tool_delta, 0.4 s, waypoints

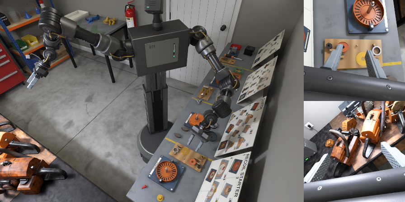R -760 632 820, -61 51 -61, -56 26 78, 110. L 189 967 565, -44 81 -39, -68 -1 74, 50. Base. Camera 1100, -4 71 71, 100 6 0

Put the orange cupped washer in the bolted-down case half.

R500500500 L475469565504492489500 B500500500
